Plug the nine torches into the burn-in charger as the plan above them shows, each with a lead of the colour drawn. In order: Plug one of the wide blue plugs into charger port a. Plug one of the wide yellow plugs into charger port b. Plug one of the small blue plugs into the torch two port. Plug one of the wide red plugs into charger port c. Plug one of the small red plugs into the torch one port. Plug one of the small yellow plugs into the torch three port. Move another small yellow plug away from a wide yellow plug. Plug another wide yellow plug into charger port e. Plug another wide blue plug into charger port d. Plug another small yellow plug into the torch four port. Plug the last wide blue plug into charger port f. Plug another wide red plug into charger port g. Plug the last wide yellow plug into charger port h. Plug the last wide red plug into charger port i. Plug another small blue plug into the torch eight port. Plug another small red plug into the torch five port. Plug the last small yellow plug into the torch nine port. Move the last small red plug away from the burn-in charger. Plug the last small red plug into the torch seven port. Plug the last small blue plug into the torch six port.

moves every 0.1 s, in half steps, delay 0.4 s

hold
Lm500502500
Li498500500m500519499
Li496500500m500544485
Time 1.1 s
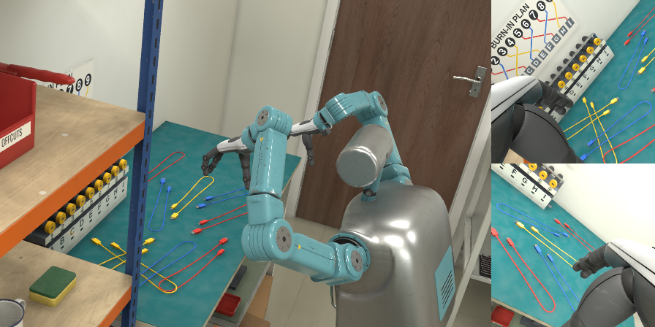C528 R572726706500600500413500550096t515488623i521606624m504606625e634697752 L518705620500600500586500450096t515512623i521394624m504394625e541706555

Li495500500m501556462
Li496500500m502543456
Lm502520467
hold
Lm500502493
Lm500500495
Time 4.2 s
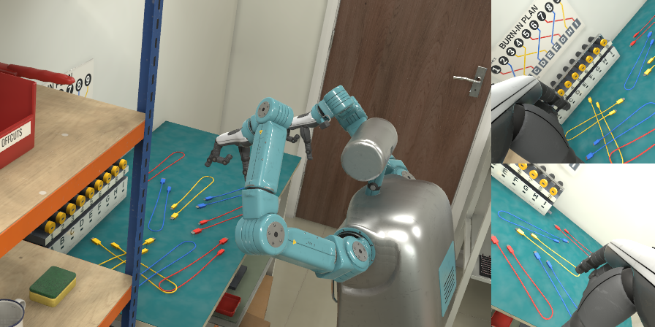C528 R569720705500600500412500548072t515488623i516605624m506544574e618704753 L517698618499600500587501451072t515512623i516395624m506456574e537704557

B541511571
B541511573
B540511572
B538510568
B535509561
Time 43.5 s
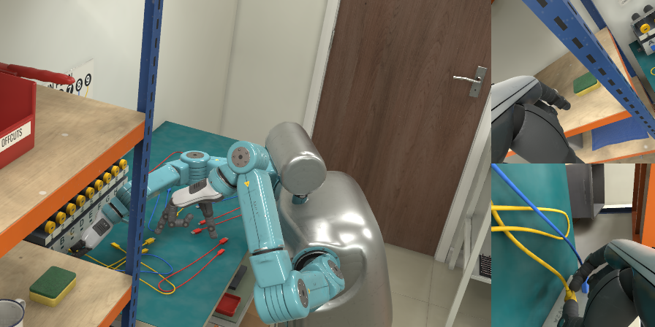C528 R421782629437575518474501404004t515533606i519560608m506545562e497745703 L496699544500600500600500507072t515512623i516395624m506456574e546704504

R492500499499498491500
R490500503499498491500
R490498504499498491500
R490498503500498494500
R491498501500498496500
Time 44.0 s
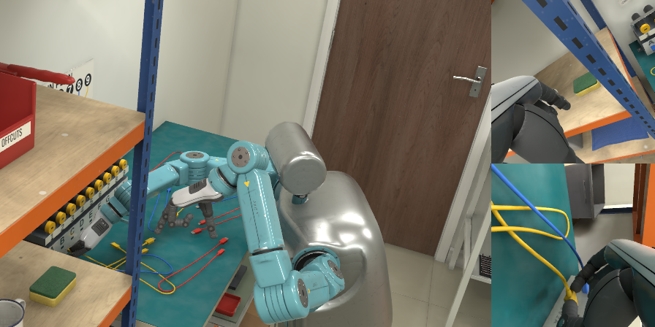C528 R420783629438576518474501403005t516533607i518560608m506545562e496745702 L496699544500600500600500507072t515512623i516395624m506456574e546704504

R492500503
hold
hold
Rt502509495m500500501
hold
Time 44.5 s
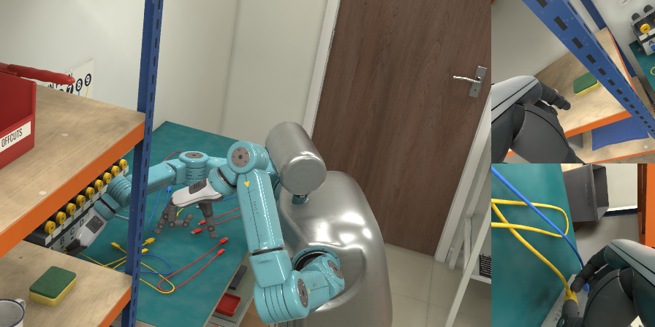C528 R418783629443581516476503403005t516533607i518560608m506545562e496744699 L496699544499600500600501507072t515512623i516395624m506456574e546704504

Rt502511494i502488493
Rt502509495i502490495
hold
R498500499503500499500
R498500499504500500500
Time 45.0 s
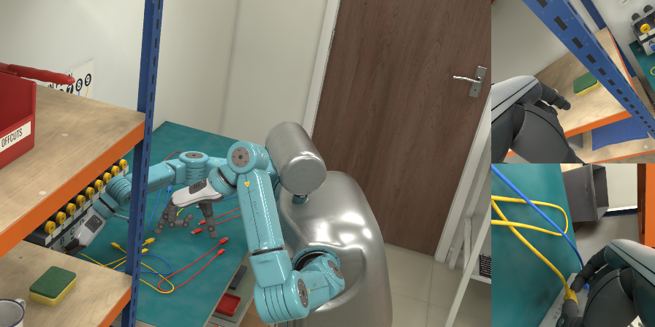C528 R417783629443581516477503403004t517533607i518559608m506545562e496744699 L496699544499600500600501507072t515512623i516395624m506456574e546704504

hold
Rt501510495
R499502502t501512493i502488493
R497502501t502514492i503486492
Rt501513493i502487493
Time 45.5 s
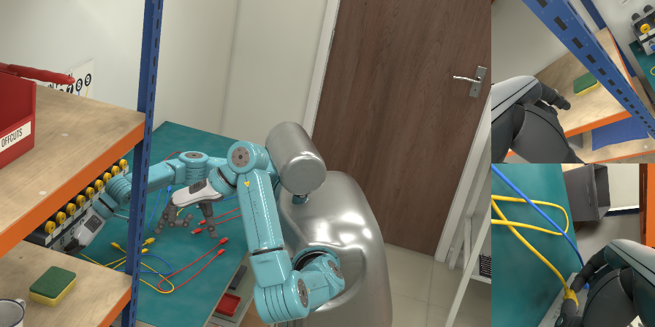C528 R417782629444581517477505403005t518533607i518559608m506545563e495743698 L496699544499600500600501507072t515512623i516395624m506456574e546704504

R495502502t501514492i503486492
R492502503t502516491i504484491
R492502503t502518489i504483489
R492502503t502520488i504481488
R490502504
